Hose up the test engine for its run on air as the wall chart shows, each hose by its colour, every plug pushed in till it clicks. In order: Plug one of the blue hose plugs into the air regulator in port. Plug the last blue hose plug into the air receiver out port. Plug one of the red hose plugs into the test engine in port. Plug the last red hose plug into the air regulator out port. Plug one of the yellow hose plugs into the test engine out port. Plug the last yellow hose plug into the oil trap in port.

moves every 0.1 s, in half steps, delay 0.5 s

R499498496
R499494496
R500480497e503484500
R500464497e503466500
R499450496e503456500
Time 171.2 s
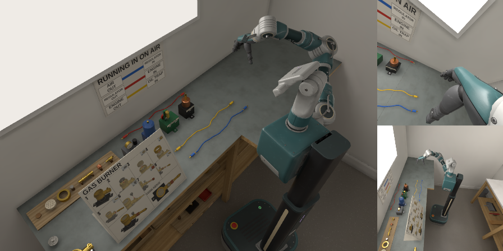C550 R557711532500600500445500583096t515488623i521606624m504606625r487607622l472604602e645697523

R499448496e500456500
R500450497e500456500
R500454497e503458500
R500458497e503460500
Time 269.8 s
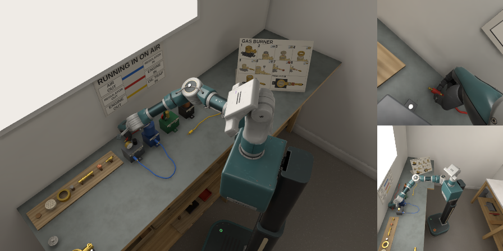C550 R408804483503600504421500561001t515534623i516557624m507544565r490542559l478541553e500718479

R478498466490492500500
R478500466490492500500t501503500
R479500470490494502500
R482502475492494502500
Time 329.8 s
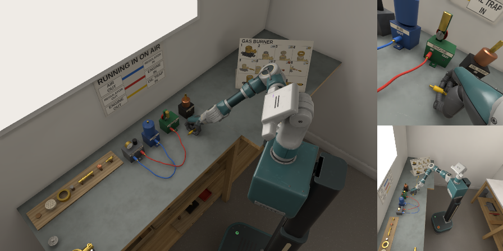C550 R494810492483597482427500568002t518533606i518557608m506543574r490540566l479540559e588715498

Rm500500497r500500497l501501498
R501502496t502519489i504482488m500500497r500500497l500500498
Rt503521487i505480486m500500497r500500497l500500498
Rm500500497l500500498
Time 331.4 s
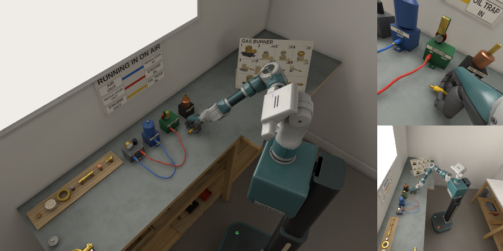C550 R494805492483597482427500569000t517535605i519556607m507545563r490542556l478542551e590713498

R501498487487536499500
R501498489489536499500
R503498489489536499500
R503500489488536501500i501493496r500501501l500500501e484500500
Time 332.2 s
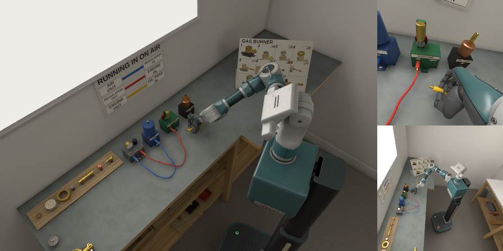C550 R494801489473594477468513594001t518535606i519556608m507546562r490543555l478542550e586715498

R503500489487536499500
R501500489489536499500
R501500489489536499500
R501498487489536499500
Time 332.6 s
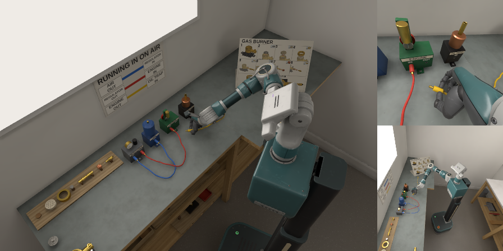C550 R494801487467592477493522597001t518535606i519557608m507546562r490543556l478542551e582716498

R503498487487536499500
R501498487488536501500
R501498489489534499500
R501498489489534499500
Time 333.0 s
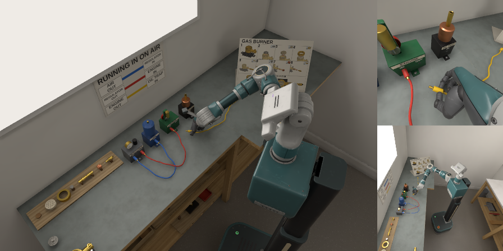C550 R494801485462590479519530593001t517534606i519556608m507546562r490543556l478542551e578717497

R498500492489534499500e483500499
R493502496490530501500e483498499
R482502511494520500500
R475504522
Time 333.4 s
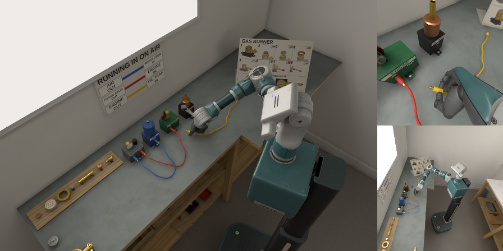C550 R494801483456588482543538582001t517534606i519556608m507546562r490543556l478542551e575718497

R482502516
hold
hold
R501498498
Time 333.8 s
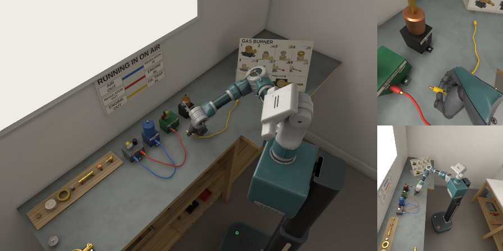C550 R493801483453587486560543567001t517534606i519556608m507546562r490543556l478542551e571718496

hold
hold
hold
hold
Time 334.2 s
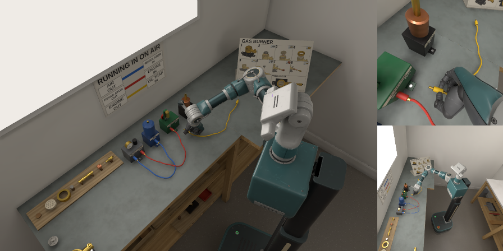C550 R490802486454587486562543566001t517534606i519556608m507546562r490543556l478542551e570719496

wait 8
R499498498500502500500
R490498507498506499500t503510496i501490494
R478498519495512495500t503510495i501489493
R468498528492516494500t503511495i502489493
R467498530494516493500
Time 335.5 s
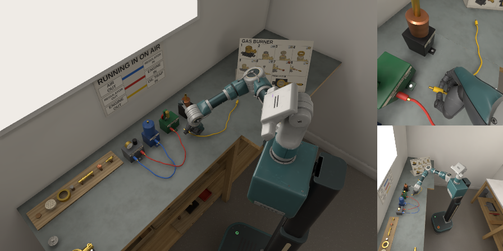C550 R490802486453587486561543566002t517534606i519556608m507546562r490543556l478542551e570719496

R470498527496510495500
R477498521
R489498511500502500500
hold
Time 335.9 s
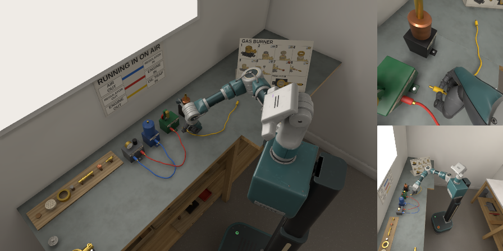C550 R485802490455588487568544559001t518534606i519556608m507546562r490543556l478542551e565719495

R501498498
hold
hold
hold
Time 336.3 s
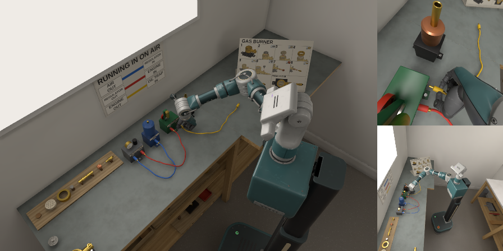C550 R480802495456589487571543555001t518534606i519556608m507546562r490543556l478542551e560720494

hold
R499498498502496501500
R498500501505488505500
R497500503508486506500
R497498503505492505500
R494496502
R496496501
